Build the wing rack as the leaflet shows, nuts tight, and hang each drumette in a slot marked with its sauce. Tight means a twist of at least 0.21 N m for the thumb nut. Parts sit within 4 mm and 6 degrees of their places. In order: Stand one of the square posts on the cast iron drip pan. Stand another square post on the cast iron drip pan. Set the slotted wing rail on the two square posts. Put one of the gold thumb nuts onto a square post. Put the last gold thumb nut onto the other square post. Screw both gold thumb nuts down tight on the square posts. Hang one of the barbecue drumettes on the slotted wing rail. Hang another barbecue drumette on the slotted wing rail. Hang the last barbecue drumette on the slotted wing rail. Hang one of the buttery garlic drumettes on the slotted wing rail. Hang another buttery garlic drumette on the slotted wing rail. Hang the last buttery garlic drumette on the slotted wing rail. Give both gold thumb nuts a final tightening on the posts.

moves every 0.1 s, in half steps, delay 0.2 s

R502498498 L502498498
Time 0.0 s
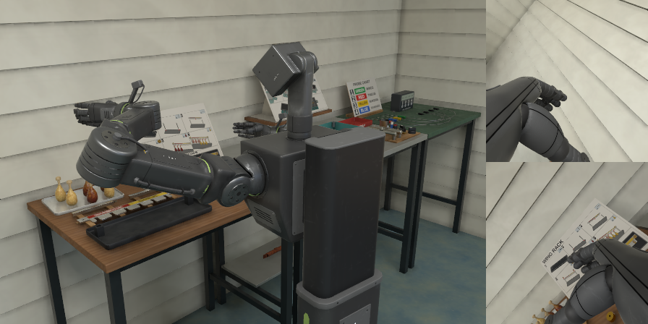C519 R496603651404494474474501597081t513490603i518589604m503590605r489590602l476588586e580665608 L398564567455506589589502545081t513510603i518411604m503411605r489410602l476412586e434569465

hold
Li501500500r500509501l500502501
Lm501500500r500536496l502520506
Li502500500m502500500r502553473l505545497
Lr502543457l506551473
Lr502519463l503531461
Ll501509472
Ll500499487
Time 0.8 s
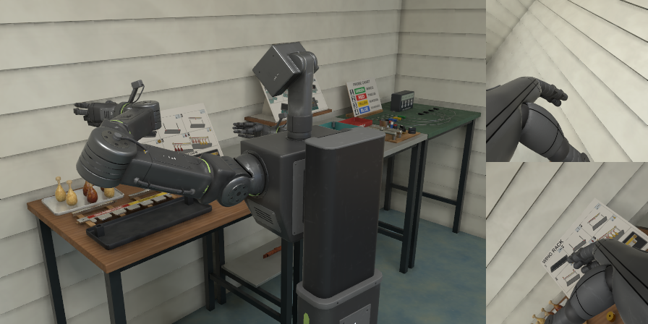C519 R496603651404494474474501597081t513490603i518589604m503590605r489590602l476588586e580665608 L398564567455506589589502545081t513510603i520411604m505411605r491467568l482466572e434569465

Lr500499496l501499495
L504500500
L504504500500502496500r500500498
L504514504499504490500r500500499
L505526508497506482500
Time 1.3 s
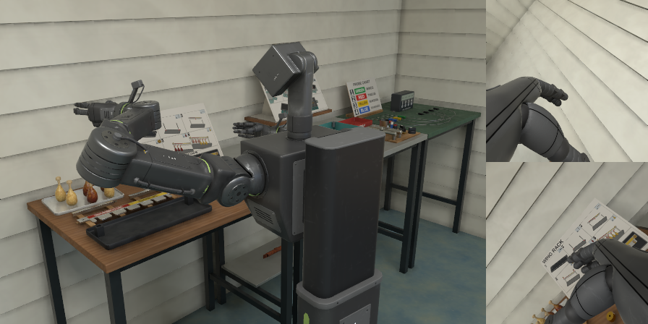C519 R496603651404494474474501597081t513490603i518589604m503590605r489590602l476588586e580665608 L398564567456506589590502544081t513511603i520411604m505411605r492467556l482467550e434569465

L507536513496510474500e500500502
L513546515496514466500
L519554519497518458500e500502500
L527562522498520450500e498502500
L536564525500522442500e498500502
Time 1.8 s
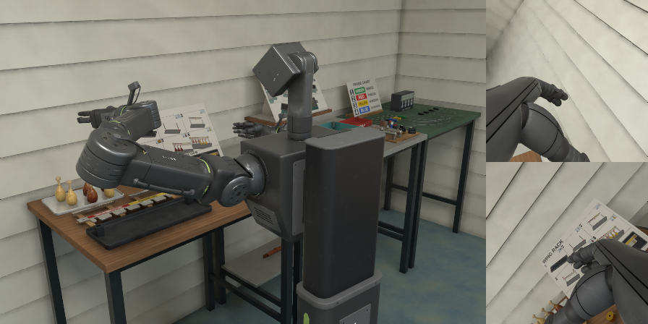C519 R496603651404494474474501597081t513490603i518589604m503590605r489590602l476588586e580665609 L400573570466516593591483537081t513511603i520411604m505411605r492467556l482467550e433570465

L550562528505524434500e496504502
L562556530509526428500e496506500
L574544531514528421500e496508500
L582528532520528415500e496510500
L586508532526526410500e496508500
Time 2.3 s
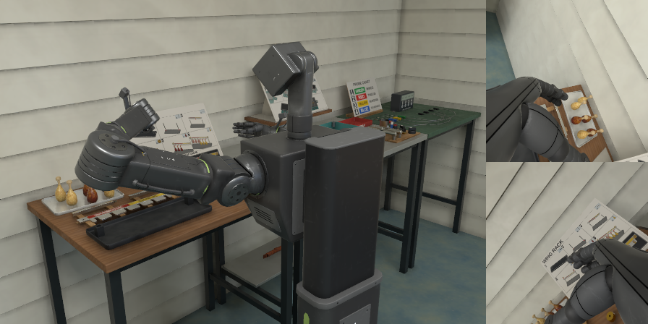C519 R496603651404494474474501597081t513490603i518589604m503590605r489590602l476588586e580665608 L412587577494522597575437519081t513511603i520411604m505411605r492467556l482467550e433571466

L586488532533524406500e496510500
L578464530537518402500e494512502
L564442529543512399500e492516501
L544422525547504397500e492516501
L519410519550496395500e492518501
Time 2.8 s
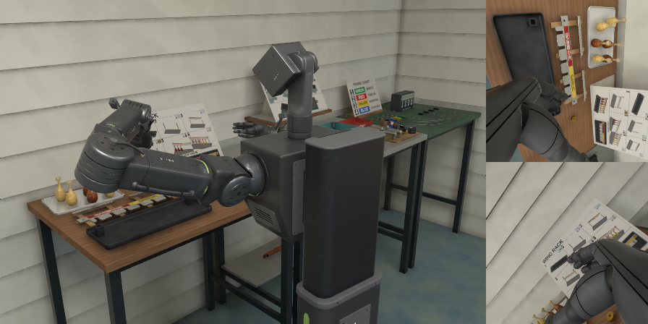C519 R496603651404494474474501597081t513490603i518589604m503590605r489590602l476588586e580665608 L429585584516495599521402492081t513511603i520411604m505411605r492467556l482467550e432572465

L491404513548488393500e492518501
L463408509546480391500e490520501
L438418504542474391500e490520503
R502500500 L416436496538468392500e492518501
L401458489530462392500
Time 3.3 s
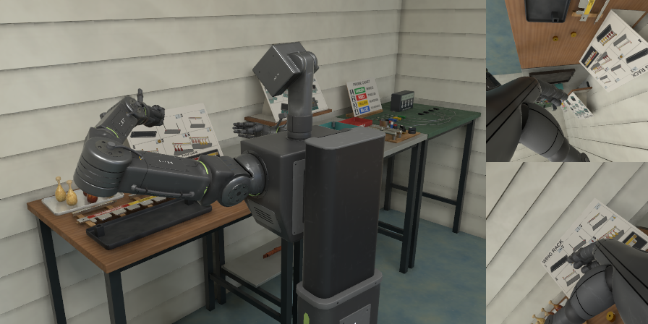C519 R496603651404494474474501597081t513490603i518589604m503590605r489590602l476588586e580665608 L428563588485457589447428456081t513511603i520411604m505411605r492467556l482467550e431575466

L395486485522460393500
L397512481513460395500e492518501
L407534479507462398500e494514502
L421554478499466402500e494514502
L437566478493470405500e494514502
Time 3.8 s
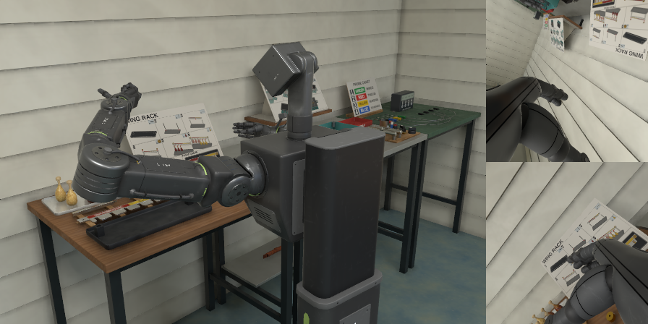C519 R496604652404494474474501597081t513490603i518589604m503590605r489590602l476588586e580665608 L403559585431478569430494428081t513511603i520411604m505411605r492467556l482467550e430578466

L457574479488476409500e494514502
L475578478486480415500e496510502
L493576479486486421500e498506502
L507568482485490429500e498506502
L517560485485494435500e498502502
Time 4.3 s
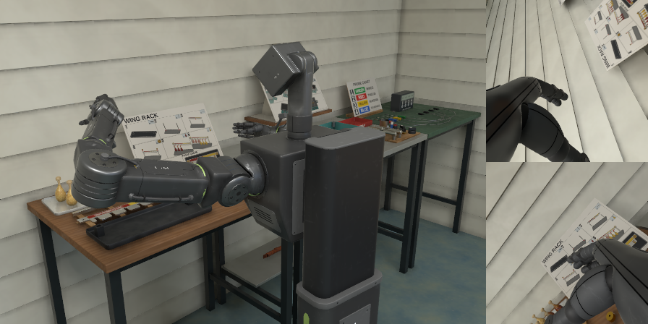C519 R496604652404494474474501597081t513490603i518589604m503590605r489590602l476588586e580665608 L391577580424538552457531415081t513511603i520411604m505411605r492467556l482467550e428580466

L525550486486498443500
L529542488487500451500
L529532488489502459500
L525524492490502467500e498502502
L521516493494502475500e500496502
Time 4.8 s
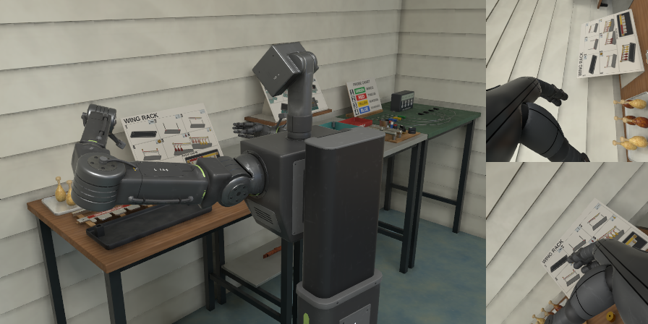C519 R496604652404494474474501597081t513490603i518589604m503590605r489590602l476588586e580665608 L396591577449573544476537410081t513511603i520411604m505411605r492467556l482467550e428582466

L514510495495502486500
hold
L504500496500500498500
hold
hold
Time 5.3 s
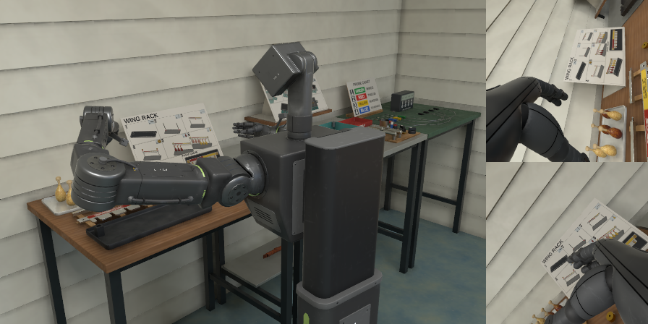C519 R496604652404494474474501597081t513490603i518589604m503590605r489590602l476588586e580665608 L399594576461582542480537409081t513511603i520411604m505411605r492467556l482467550e428582466

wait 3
L506496498
hold
L506496498
hold
hold
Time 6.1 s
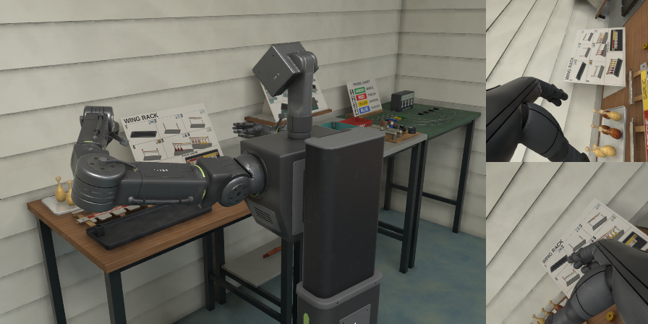C519 R496604652404494474474501597081t513490603i518589604m503590605r489590602l476588586e580665608 L399594576460582542480537409081t513511603i520411604m505411605r492467556l482467550e428582466

hold
L498500496500498498500
L481508491501492492500e494518504
L451524484503480484500e488544503
L421550480504468472500e479574511
L403578487505458462500e472596528
L399606507501452454500e464612552
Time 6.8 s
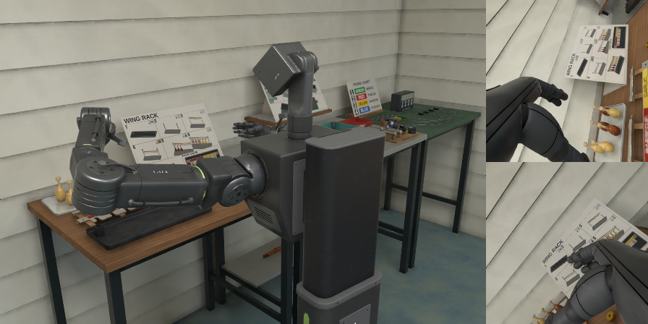C519 R496604652404494474474501597081t513490603i518589604m503590605r489590602l476588586e580665608 L394597574463584540490539409081t513511603i520411604m505411605r492467556l482467550e426589467

L411628540496450450500e460614583
L434636582489450451500e457602621
L465626620483454461500e459580653
L492598646478456472500e468548670
L511560653475460488500e480514675
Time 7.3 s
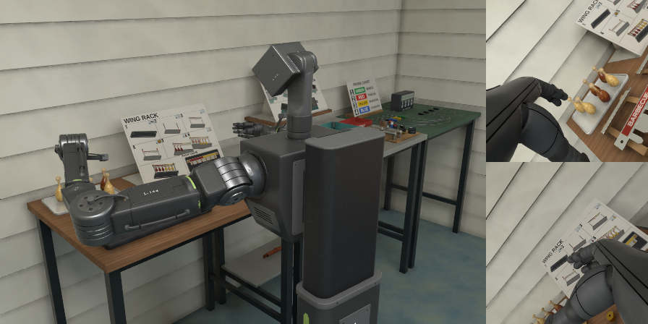C519 R495604651404494474474501597081t513490603i518589604m503590605r489590602l476588586e580665608 L374623581485595528537532413081t513511603i520411604m505411605r492467556l482467550e417612487

L520520644476464504500e490484668
L522490620481468515500e502472640
L520474592487472519500e508466611
L514472561493480518500e509470577
L508480533
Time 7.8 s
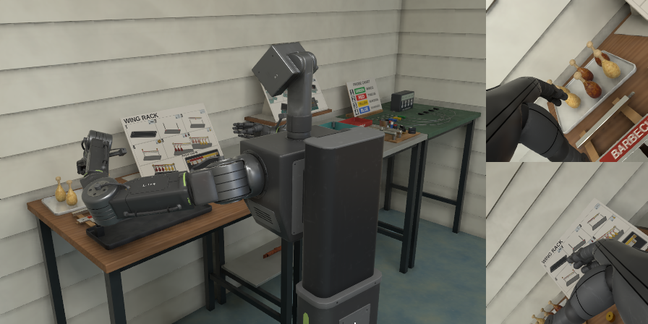C519 R496604652404494474474501597081t513490603i518589604m503590605r489590602l476588586e580665608 L376633613484599506563515424081t513511603i520411604m505411605r492467556l482467550e415611521

L503490510500496506500
hold
L502498498
hold
Li500501500
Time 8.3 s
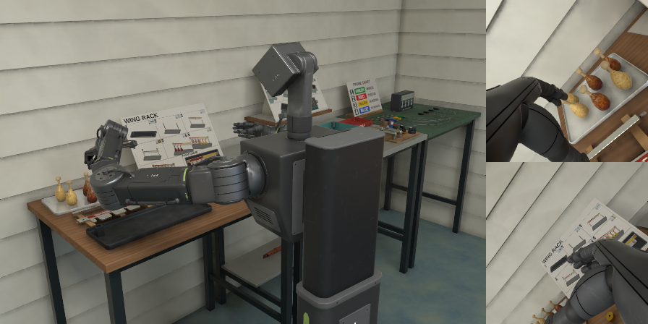C519 R496604652404494474474501597081t513490603i518589604m503590605r489590602l476588586e580665608 L377630617479598503566517427081t513511603i520411604m505411605r492467556l482467550e416608526

L500510506496500498500t500494501i500509501m500506500
L493530514490500493500t500489501i500514501m500512500
L484552523487500491500t500488501i500514501m500512500
L478568529483500489500t500488500i500512500m500512500
L478576525483500491500t500488500i500510500m500512500
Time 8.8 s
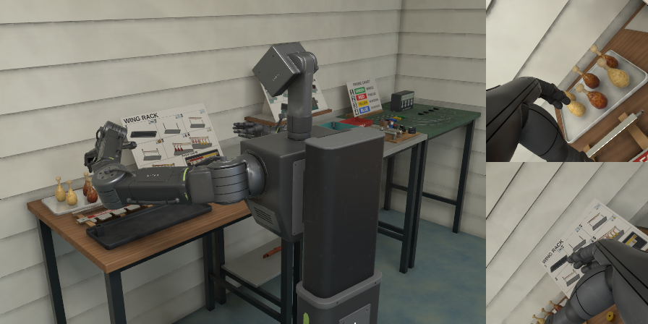C519 R496604652404494474474501597081t513490603i518589604m503590605r489590602l476588586e580665608 L375635620482598499567511426065t513500605i520425606m505421605r492467556l482467550e417609531

L483578517486500493500t500494500i500503500m500510500
L489570507492500495500t500495500i500503500m500505500
L492558499t500499500m500501500
L496538496t501486499i499508499m500505499r500499499l500500499
Lt500498500i500501500m500501500r500499500l500501500
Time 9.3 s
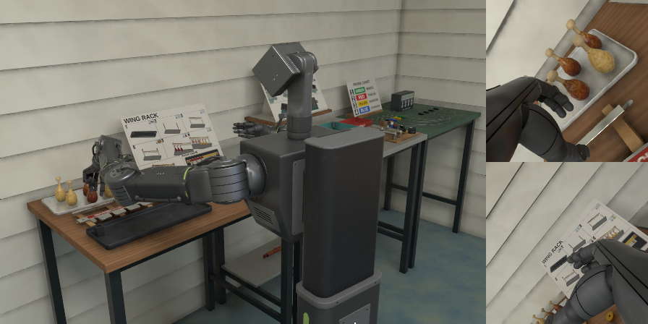C519 R496604652404494474474501597081t513490603i518589604m503590605r489590602l476588586e580665608 L371652623488599490567500426043t513490605i520434606m505433605r492467556l482467550e422613541

Lt500492499i500503499m500505499
Lt499504500i501497500m500498500
L502498498
Lt500501500i500500501m500500501r500501500
L498508494t500495500i500504500m500504500
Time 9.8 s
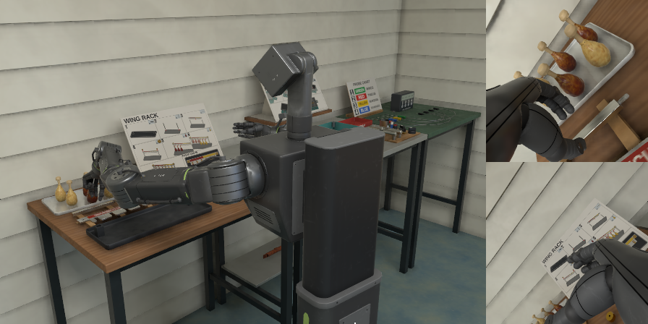C519 R496604652404494474474501597081t513490603i518589604m503590605r489590602l476588586e580665608 L371654623488599490567500426038t512486604i520435605m505435605r492466555l482468550e422614541

L493520489500498500500t500495500i500505500m500505500
L491532485t500499500i500501500m500501500
L493536487t500493499i499504499m500504499r500500499l500499499
L495532490t500499500i500502500m500502500r500499500l500499500
L496526494t501493499i500505499m500504499r500500499
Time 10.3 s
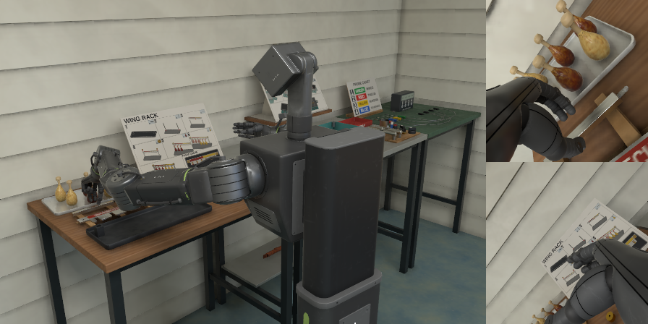C519 R496604652404494474474501597081t513490603i518589604m503590605r489590602l476588586e580665608 L369659621488599489567500426028t513480604i520440605m505439605r492467555l482468550e422616540

L500518496t501484495i499509498m500508497r500500498l500500498
Lt500502501i500499501m500500501r500500501l501500500
Li500496501r500500501l500500501
Lt499511503i501495501m500496502l500500501
Lt500504500
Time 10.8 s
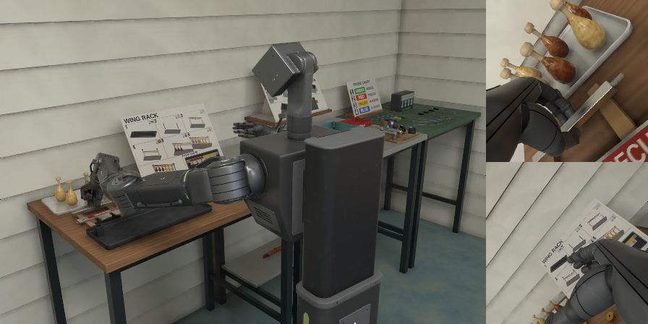C519 R496604652404494474474501597081t513490603i518589604m503590605r489590602l476588586e580665608 L369663620488599489567500426020t513476604i520443605m505443605r492466555l482467550e423618540

Lt500499500i499500500m499500500
Lt501486499i498505500m498506500
Lt501487500m498507500
Lt501488499i499505500m499508499
Lt501493499i500506500m500508498
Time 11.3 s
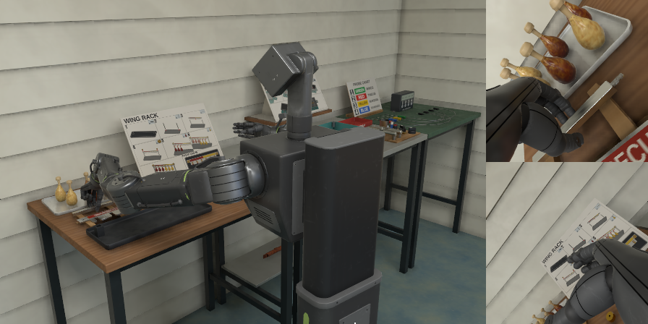C519 R496604652404494474474501597081t513490603i518589604m503590605r489590602l476588586e580665608 L369663620488599489567500426012t513470605i518445605m503446606r492466555l482467550e423618540

Lt501489497i500507499m500509497
Lt501485495i500507499m500509496
Lt501482494i499508498
Lt501481493i499508498
Lt501480492
Lt501479492
hold
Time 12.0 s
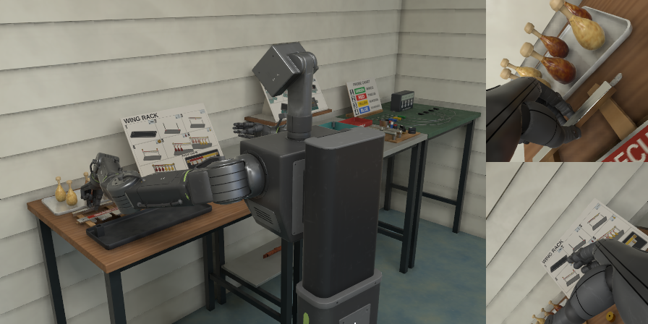C519 R496604652404494474474501597081t513490603i518589604m503590605r489590602l476588586e580665608 L369663620488599490567500426007t513467605i518448606m502448606r492466555l482467550e423618540

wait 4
L500500498
hold
hold
L500486498
L500468498
L500450498
L502440498
L504444498
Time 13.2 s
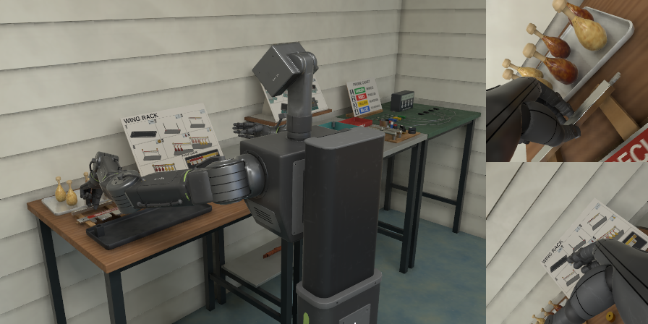C519 R496604652404494474474501597081t513490603i518589604m503590605r489590602l476588586e580665608 L368660620488599489568500426007t513467605i518447607m502448606r492466555l482467550e422616539

L504454498e496474506
L504474498
hold
hold
L502496498
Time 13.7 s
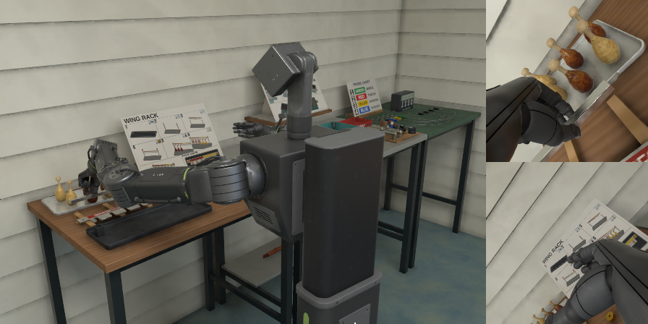C519 R496604652404494474474501597081t513490603i518589604m503590605r489590602l476588586e580665608 L368651620488599489567500426007t513467605i518447607m502448606r492466555l482467550e421612539

hold
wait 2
L507490486507498490500
L512482473513496481500
L515474453522494468500
L518466439529494458500
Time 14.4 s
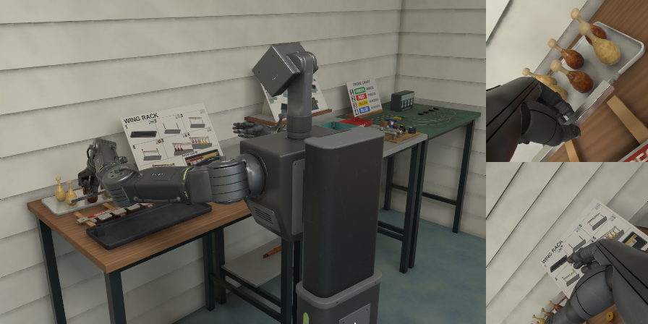C519 R496604652404494474474501597081t513490603i518589604m503590605r489590602l476588586e580665608 L369650619493600493568499427007t513467605i518447607m502448606r492466555l482467550e420612536

L523460427536494450500
L525458424538494447500
L525458424540492445500
L525460424540492445500
L527460424538492445500
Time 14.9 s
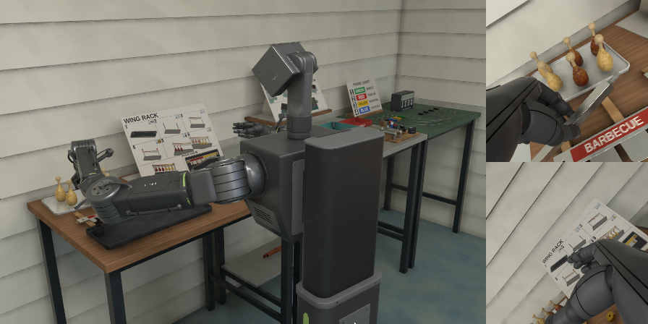C519 R496604652404494474474501597081t513490603i518589604m503590605r489590602l476588586e580665608 L376641603533592523571492430007t513467605i518447607m502448606r492466555l482467550e415615515

L527462424538492445500
L527462424538494445500e511500409
L529464424540494445500
L527468428538494449500
L525480436533494452500
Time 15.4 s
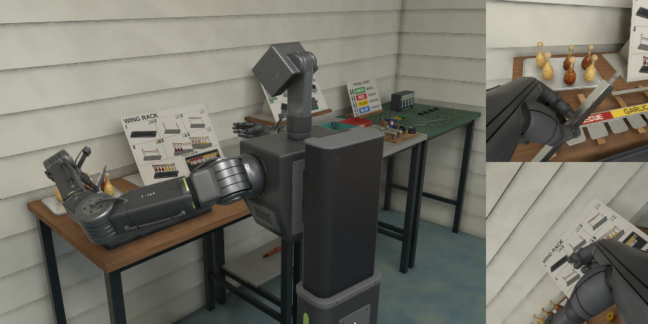C519 R496604652404494474474501597081t513490603i518589604m503590605r489590602l476588586e580665608 L382633589561564546570484430007t513467605i518447607m502448606r492466555l482467550e417616493

L519508455524496466500
L512534473514496479500
L507534488507498490500
hold
hold
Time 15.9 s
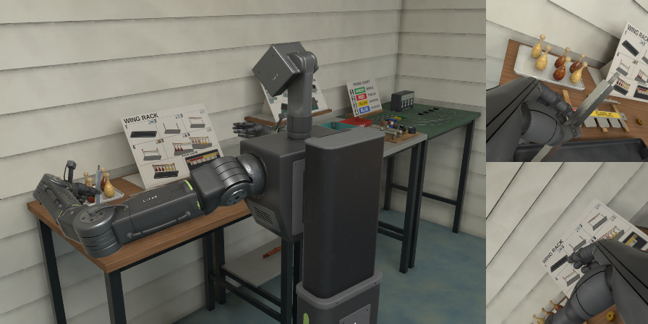C519 R496604652404494474474501597081t513490603i518589604m503590605r489590602l476588586e580665608 L386635580571539558568480430007t513467605i518447607m502448606r492466555l482467550e420617482

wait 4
L504496500
hold
hold
L504498498
hold
hold
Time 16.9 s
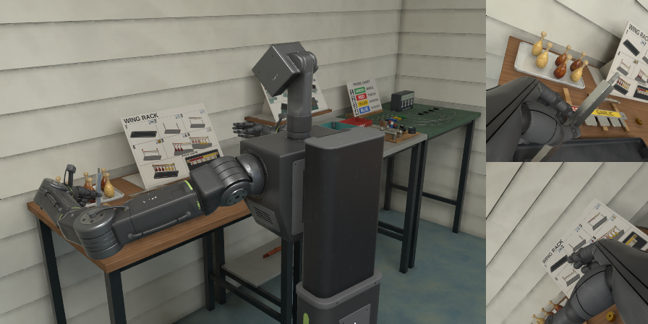C519 R496604652404494474474501597081t513490603i518589604m503590605r489590602l476588586e580665608 L386636580572539558568480430007t513467605i518447607m502448606r492466555l482467550e420617482

L504508498502502500500
L504518498502504498500
L502520500
L502514504502502500500
L504506506
L505500508
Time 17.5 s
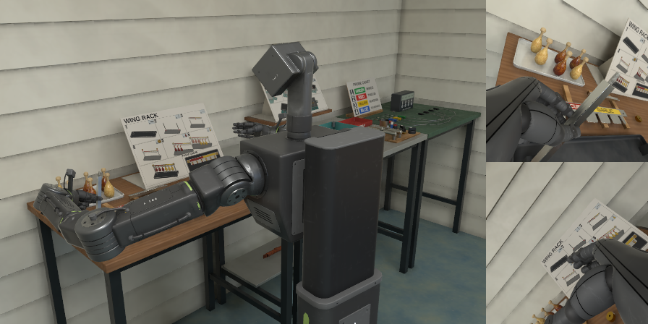C519 R496604652404494474474501597081t513490603i518589604m503590605r489590602l476588586e580665608 L386639580573537557567480428007t513467605i518447607m502448606r492466555l482467550e421620483

L504498502508500501500
L502498494516500499500
L503500482526500498500
L502502474532500498500
L502504468538500499500e525552488
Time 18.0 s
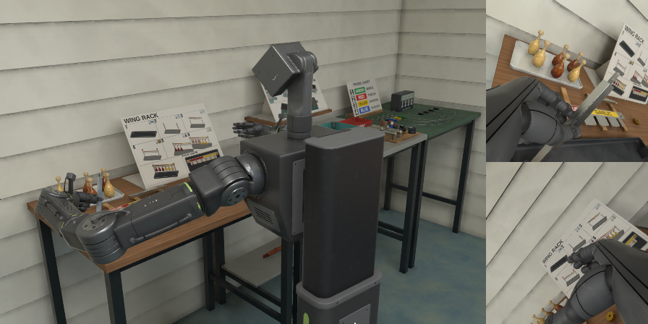C519 R496604652404494474474501597081t513490603i518589604m503590605r489590602l476588586e580665608 L386639580573532560566486427006t513466605i518447607m502448606r492466555l482467550e422622482

L502504468538500499500e530566496
L502506472532500498500e528562504
L501504480524500500500e521548510
L503502488514500499500
hold
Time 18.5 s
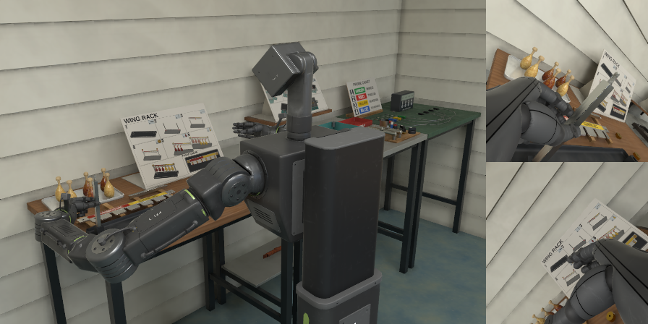C519 R496604652404494474474501597081t513490603i518589604m503590605r489590602l476588586e580665608 L386640574573514567567506426006t513466605i518447607m502448606r492466555l482467550e427634481

hold
hold
L502510496504500500500e507518511
L503524492e513532517
L503534492504500500500
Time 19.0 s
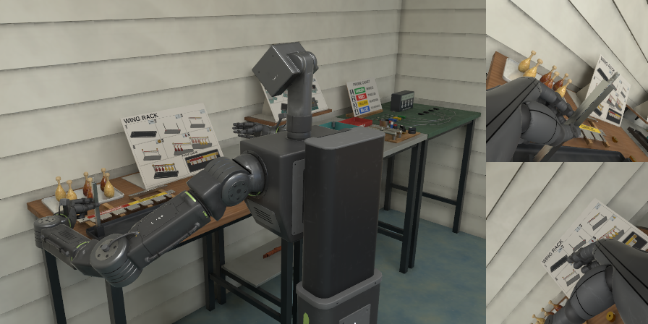C519 R496604652404494474474501597081t513490603i518589604m503590605r489590602l476588586e580665608 L386642573573512567567508426007t513466605i518447607m502448606r492466555l482467550e428636482

L504532496
L504520500
L504508500
hold
hold
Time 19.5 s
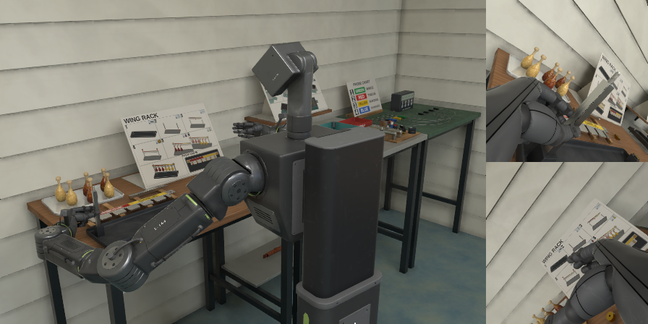C519 R496604652404494474474501597081t513490603i518589604m503590605r489590602l476588586e580665608 L386647572573511567567509426007t514466605i518447607m502448606r492466555l482467550e431641484

hold
L502500498t499498499i500505499m500505498
L500500498t499500500i499500500m500501500
L500500496t500501500i500499500m500499500
L496498494i500498500m500498500
L483492481t500501500i500498500m500498500
L466486468t500502500i499497500m500497500
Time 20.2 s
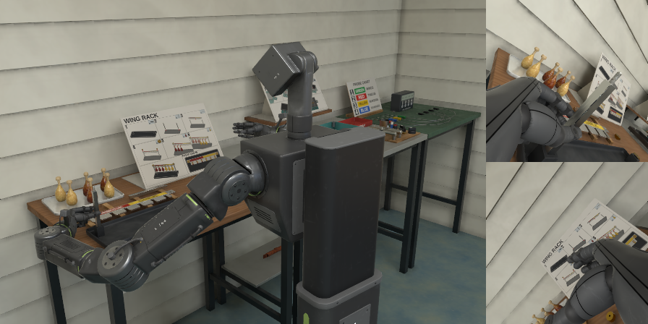C519 R496604652404494474474501597081t513490603i518589604m503590605r489590602l476588586e580665608 L385647572573511567567508426011t514469605i518445607m502446606r492466555l482467550e430641484

L463484461t499511499i500494499m501492499
L466486466t499515499i501491498m502487499
L479490478t499515500i502491499m502488500
L493494489t500510500i502495500m502494500
Lm501499500
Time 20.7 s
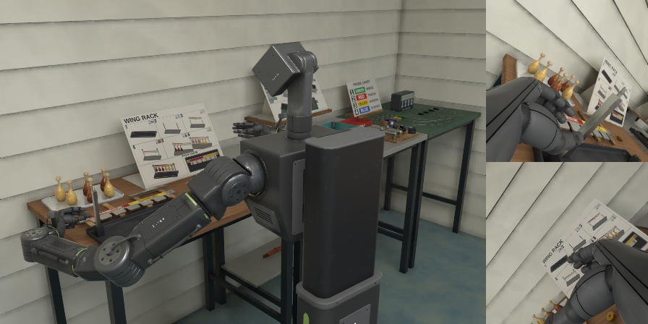C519 R496604651404494474474501597081t513490603i518589604m503590605r489590602l476588586e580665608 L378645565573511567567508426031t513480605i518437606m503435605r492466555l482467550e428638486

Lm501503500
hold
hold
R504494498 L502492500
R504484498e500486502 L502484500e498484502
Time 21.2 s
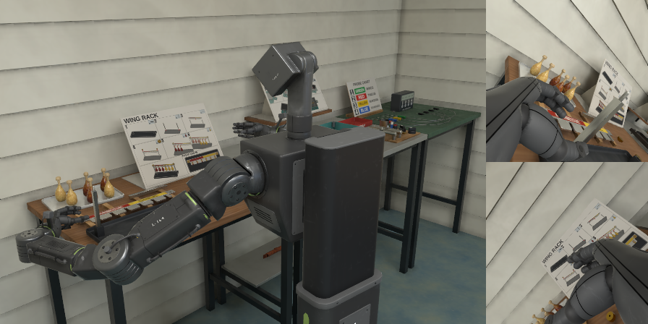C519 R496604652404494474474501597081t513490603i518589604m503590605r489590602l476588586e580665608 L378645565573512567567508426040t513487605i520434606m505434605r492466555l482467550e428638486

R504472500e500472500 L504472500e498470502
R504460500e500460498 L504460498e498458502
R504452500e500452500 L504450498e500452502
R502442498e498446506 L504440498e498446500
R502436498e495444510 L504434500e498444498
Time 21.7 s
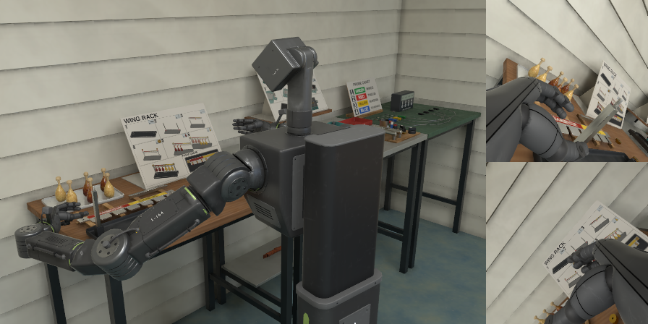C519 R496598652404494474474501597081t513490603i518589604m503590605r489590602l476588586e580658608 L378639565573512567567508426040t513487605i520434606m505435605r492466555l482467550e428631486

R502440498e496446506 L502438500e498446500
R504446500e498448502 L502444500e498450502
R504448500e500450500 L502448500e500450504
R504448500e500450500 L504448498e500450502
R504448500e498450500 L504448498e500450502
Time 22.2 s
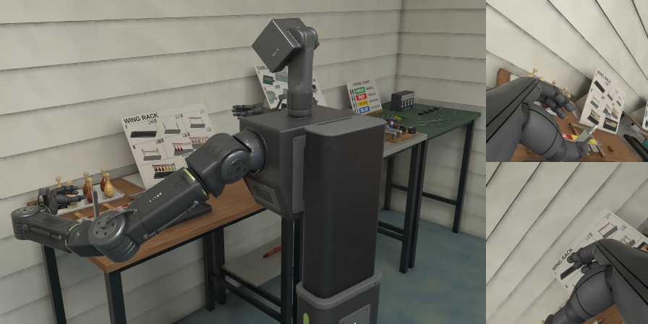C519 R496584652404494474474501597081t513490603i518589604m503590605r489590602l476588586e580646610 L378625565573512567567508426040t513487605i520434606m505435605r492466555l482467550e427619485

R504450498e500450500 L504450498e500450502
R504450498e500450500 L504448500e500450504
R502448498e500450500 L502446500e498450504
R502450500e498450500 L504448500e500450504
R504450500e500450500 L504450498e500450504
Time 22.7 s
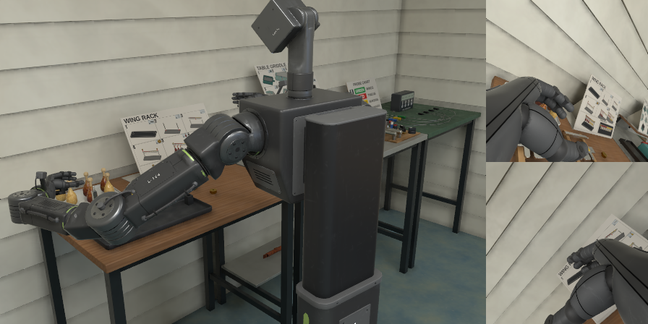C519 R496574651404494474474501597081t513490603i518589604m503590605r489590602l476588586e580635609 L378615565573512567567508426040t513487605i520434606m505435605r492466555l482467550e427607485

R504448500e500448500 L504446498e500450502
R504448498e500448500 L502446498e498448502
R504446498e498448502 L504446500e498448502
R504448498e498450500 L504448500e498450502
R504448500e498450502 L504448500e500450502
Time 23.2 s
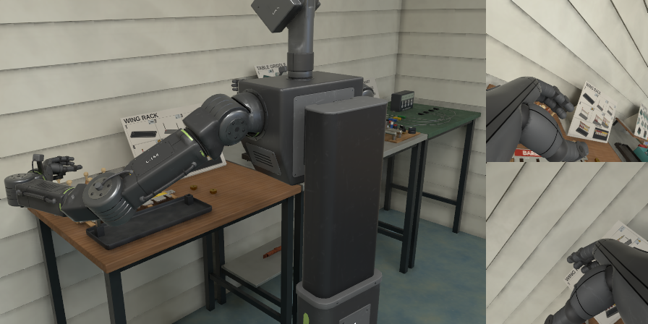C519 R496562651404494474474501597081t513490603i518589604m503590605r489590602l476588586e580623609 L378603565573512567567508426040t513487605i520434606m505435605r492466555l482467550e427596485

R504452500e500450500 L504450498e500452504
R504452500e500450498 L504450498e500452504
R504456498e502452494 L504454498e500452506
R504464498e503458492 L502462500e499456508
R502476498e502472494 L502476500e500470506
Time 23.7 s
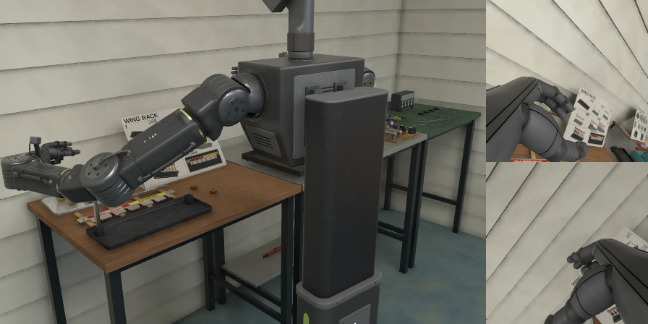C519 R496551652404494474474501597081t513490603i518589604m503590605r489590602l476588586e580612609 L378592565573512567567508426040t513487605i520434606m505435605r492466555l482467550e428584485

L504488500
hold
R504498500
hold
hold
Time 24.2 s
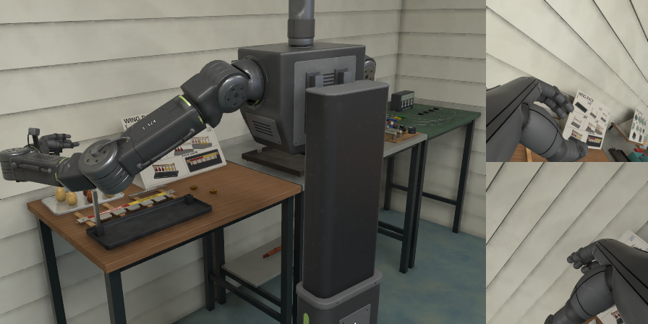C519 R496547652404494474474501597081t513490603i518589604m503590605r489590602l476588586e580608608 L378588565573512567567508426040t513487605i520434606m505435605r492466555l482467550e428581486

L504496498
B504500499
B514498498
B526496496
B537495494
B544495492
